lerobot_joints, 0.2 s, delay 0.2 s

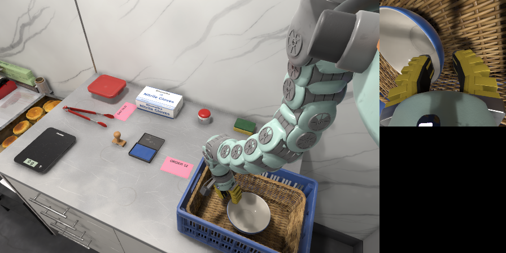R joints 58 -4 -17 16 -52 -27 68, 345 -19 95, -41 11 -91, 88 -24 -42, 30. Torso joints 910. Camera 296 471 949, 27 -63 -73, -91 -41 1
{"j1.pos": 58.2, "j2.pos": -3.7, "j3.pos": -17.3, "j4.pos": 15.9, "j5.pos": -52.0, "j6.pos": -26.8, "j7.pos": 68.0, "grip.pos": 34, "t1.pos": 909.7}

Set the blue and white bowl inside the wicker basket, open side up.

{"j1.pos": 42.1, "j2.pos": -6.0, "j3.pos": -26.5, "j4.pos": 24.7, "j5.pos": -65.2, "j6.pos": -32.6, "j7.pos": 55.9, "grip.pos": 69, "t1.pos": 909.9}
